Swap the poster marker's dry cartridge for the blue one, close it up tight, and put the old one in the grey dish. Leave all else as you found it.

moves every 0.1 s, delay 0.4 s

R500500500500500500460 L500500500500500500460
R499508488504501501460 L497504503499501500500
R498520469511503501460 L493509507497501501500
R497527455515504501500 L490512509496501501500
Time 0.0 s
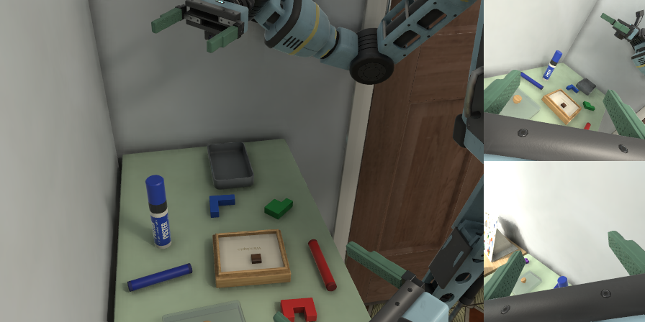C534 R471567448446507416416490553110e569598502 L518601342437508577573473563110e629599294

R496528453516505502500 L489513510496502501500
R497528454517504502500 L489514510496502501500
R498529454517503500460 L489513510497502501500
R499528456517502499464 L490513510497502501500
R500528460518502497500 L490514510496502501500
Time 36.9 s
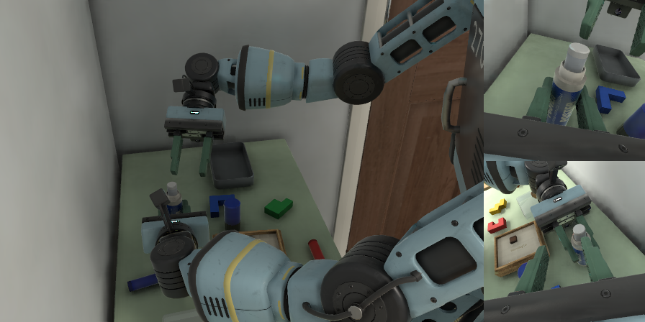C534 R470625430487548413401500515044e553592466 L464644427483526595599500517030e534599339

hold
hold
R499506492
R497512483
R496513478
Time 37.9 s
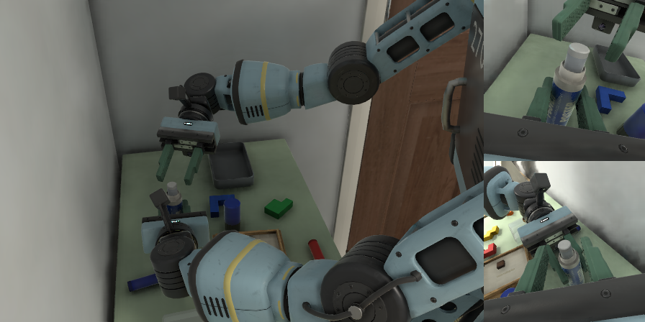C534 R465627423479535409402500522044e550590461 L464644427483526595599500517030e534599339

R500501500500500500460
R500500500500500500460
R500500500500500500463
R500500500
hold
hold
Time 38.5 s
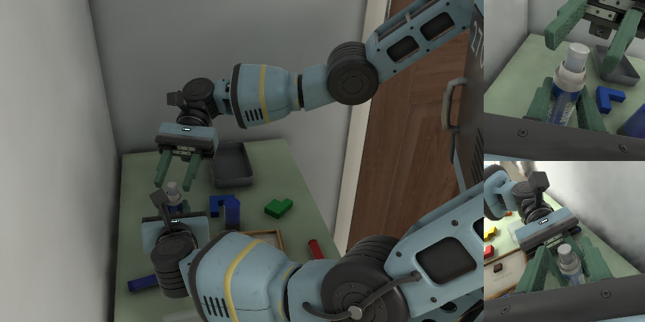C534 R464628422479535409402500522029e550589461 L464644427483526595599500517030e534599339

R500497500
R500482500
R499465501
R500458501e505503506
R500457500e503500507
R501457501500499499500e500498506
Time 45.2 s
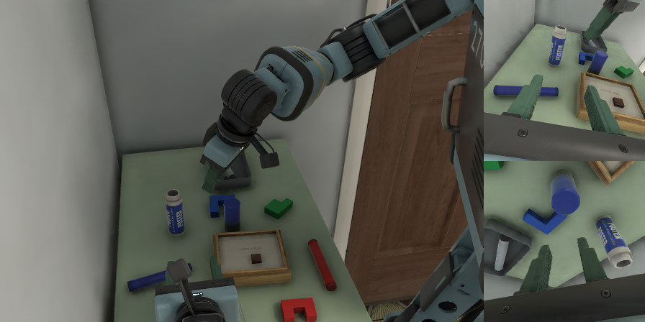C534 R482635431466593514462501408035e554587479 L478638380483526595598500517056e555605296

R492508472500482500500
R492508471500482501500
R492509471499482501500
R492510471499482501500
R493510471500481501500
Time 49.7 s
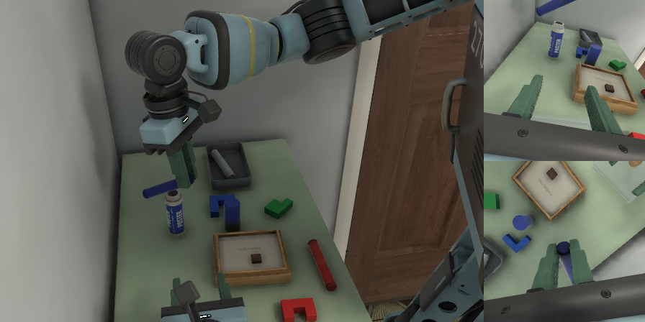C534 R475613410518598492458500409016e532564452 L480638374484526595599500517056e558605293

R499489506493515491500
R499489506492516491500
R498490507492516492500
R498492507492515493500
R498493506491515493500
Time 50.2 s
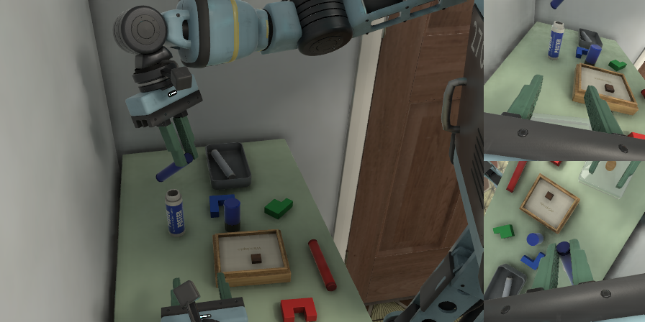C534 R474606413529592473433500425016e531561453 L480638374484526595599500517056e558605293

R497494505491516494500 L499500503
R496495506491516495500 L494501516
R495495506490516495500 L489502531
R494496507489516495500 L487502539
R495498507489515496500e510513515 L486502540
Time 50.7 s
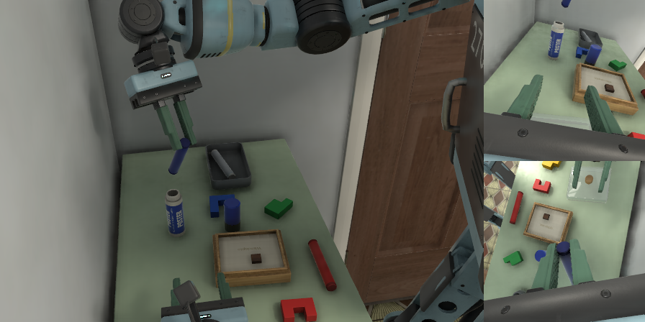C534 R473601416530582450414500449016e532563459 L480638375484526595599500517056e558605293

R495498507490515497500 L486503539
R494498507489516498500 L486502539
R494498507489516498500 L487503539
R494498508489516498500 L487502539
R493497508489516499500 L488503538
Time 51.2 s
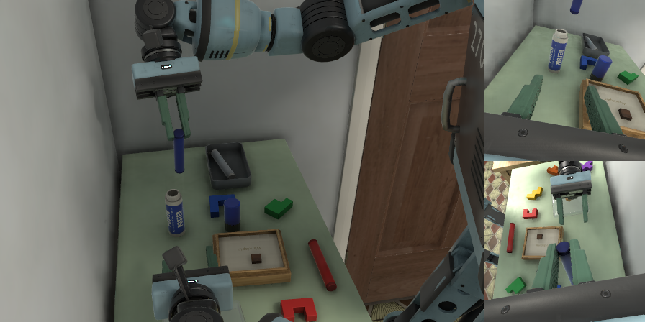C534 R470599420518568429403500476016e537570466 L473639394484525595599500517056e548606308

R493498508489516500500 L489504535
R493499506489515501500 L492505531
R493501504489514502500 L494506527
R495508498491509501500 L495508524
R497514493495504501500 L496507522
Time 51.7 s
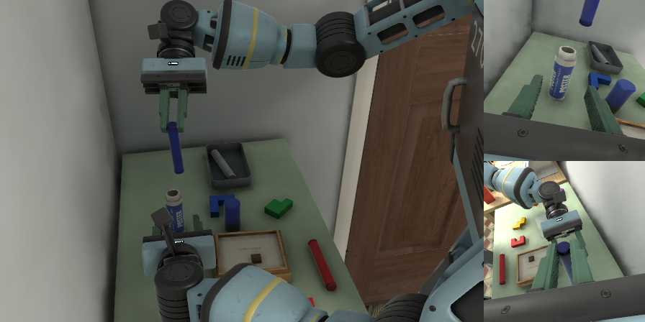C534 R467598424495551414400500506016e546581471 L466641415484525595599500517056e539604326

R498511493498501501500 L498504514
hold
hold
hold
L500501500500500500460
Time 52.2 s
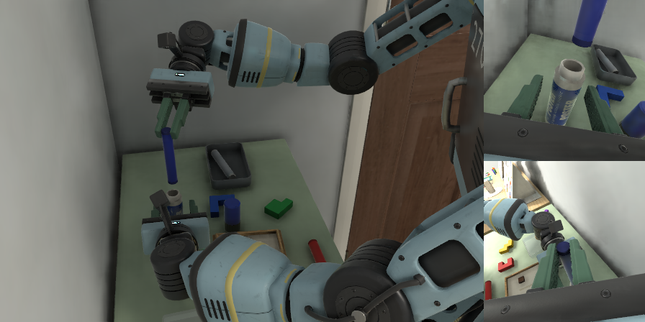C534 R464602423482539410402500519016e551588469 L464644427484525595599500517056e534599339

L500501500500500500460
L500500500500500500460
L500499500500500500464
hold
hold
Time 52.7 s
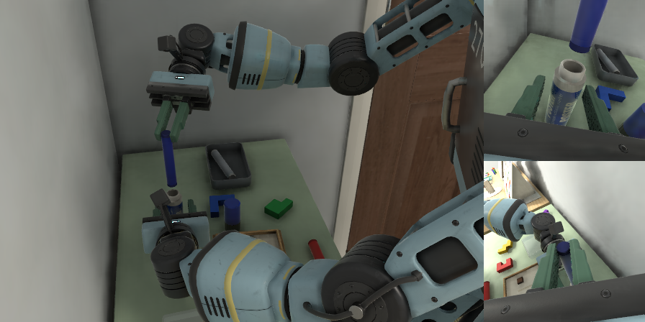C534 R464602423482539410402500519016e551588469 L464644427483526595599500517036e534599339

hold
R500502498
R501504496
R501506497
R500506499
R500506500
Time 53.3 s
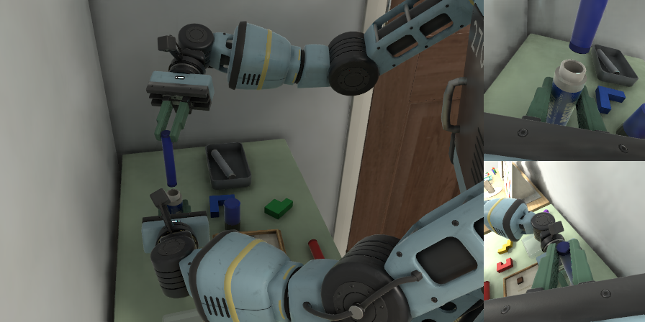C534 R464602422482539410402500519016e551588469 L464644427483526595599500517030e534599339

R500506500
R500506500
R500506500
hold
hold
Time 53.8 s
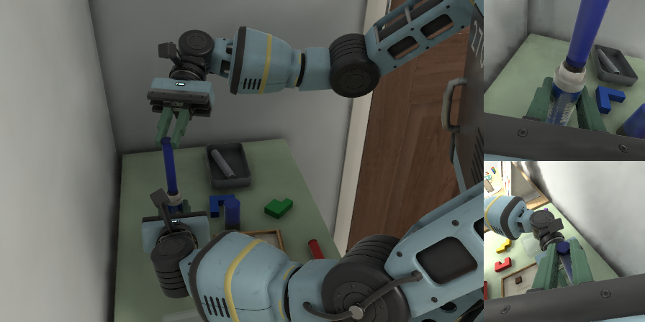C534 R465605422482539410402500519016e551589468 L464644427483526595599500517030e534599339

R500500500 L500500500
hold
R500502500
R500509500
R500518500
R500525500
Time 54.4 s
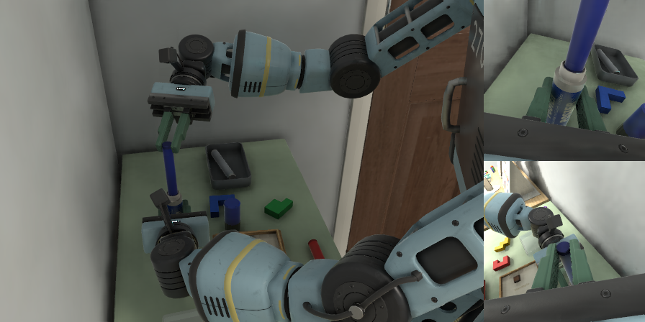C534 R465607422482539410402500519016e551589468 L464644427483526595599500517030e534599339

R500529500
R500531499
R501531499
R501525500
R500518500
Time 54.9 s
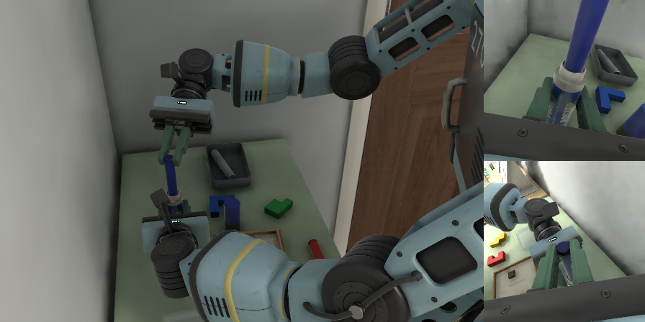C534 R464617422482539410402500519016e551589466 L464644427483526595599500517030e534599339

R500509499
hold
hold
R501501500499500499500
hold
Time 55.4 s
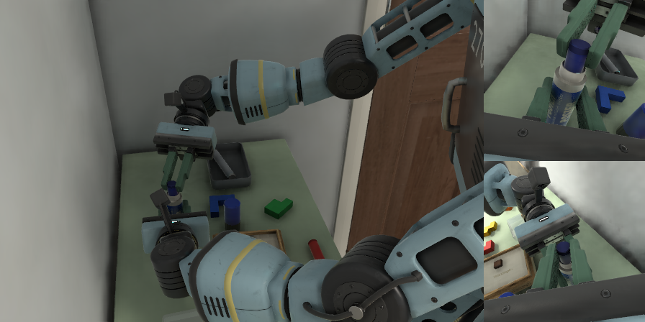C534 R464629422482539410402499519016e549587464 L464644426483526595599500517030e534599339

hold
R500499499500500500534 L499500500500500500500
hold
hold
hold
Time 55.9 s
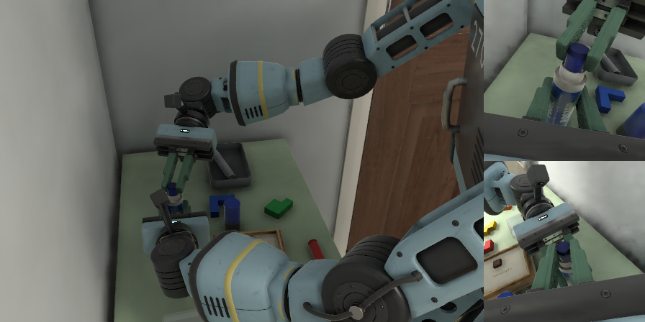C534 R465629422482539410402500519016e549587464 L464644426484526595599500517030e534599339

hold
hold
R500499502
R502490510506499498500
R505482517512499497500
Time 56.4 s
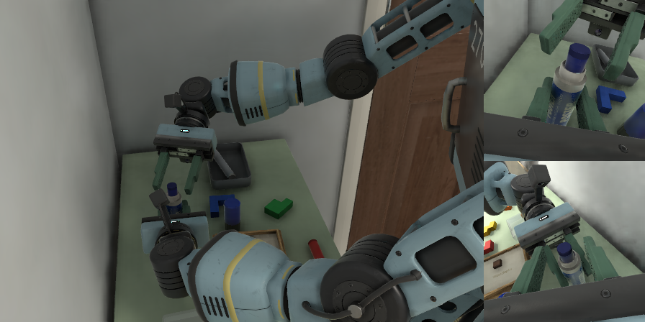C534 R465629421482539410402500519050e549588464 L464644426484526595599500517030e534599339

R510487514515499497500
R514497508517498497500 L501500500
R514501504517496497500
R513502504517496497500
R514503504517497497500e503499511
R515504504517497497500
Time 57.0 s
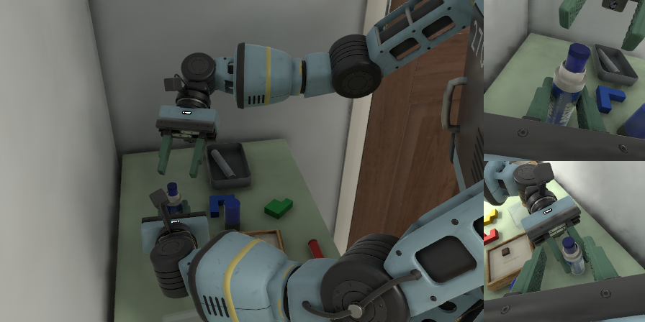C534 R468624427486558420402500518050e554590470 L464644427484526595599500517030e534599339

R515505502517496498500
R515506501518496498500
R515508500518496498500
R515509499517496498500
R515511498517497498500
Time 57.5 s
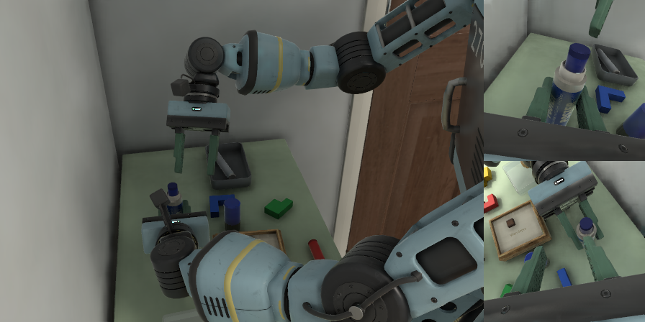C534 R476626429493581442401500511050e555590475 L464644427484526595599500517030e534600339

R515512497518497499500
R516513496518496499500
R516513495517496499500
R515513495517497499500
R514513495517497499500
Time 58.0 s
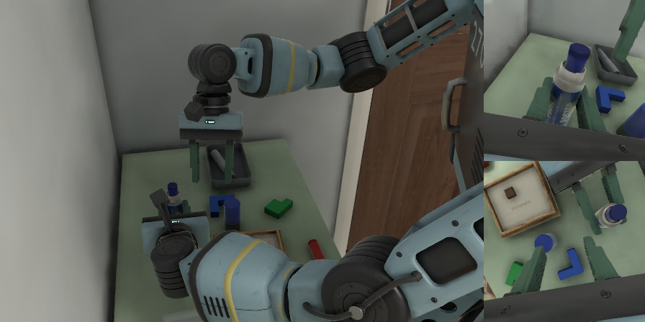C534 R484631428498596471400500505050e555590475 L464644426484526595599500517030e534600339

R509508497511498500500
hold
hold
hold
R500508500
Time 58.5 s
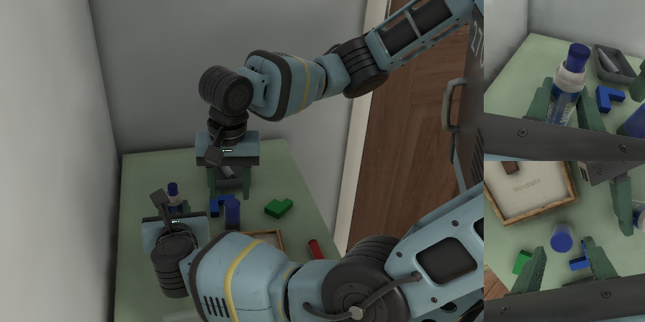C534 R492638426500600500400500500050e554591470 L464644426484526595599500517030e534600339

R500517500
R501525500
R500528500e503503497
R500530500
R500528501
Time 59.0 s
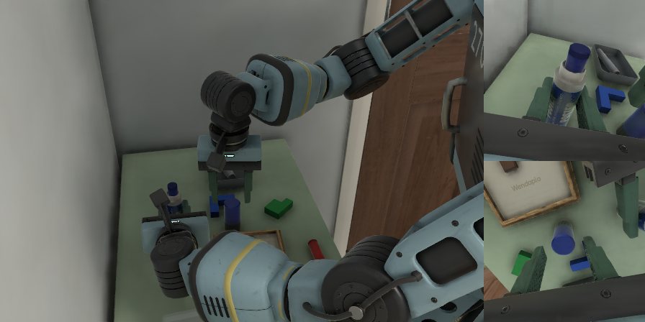C534 R492641426500600500400500500050e555592470 L464644426484526595599500517030e534600339

R501519500
R500506500500500500500
hold
hold
R500500500500500500460
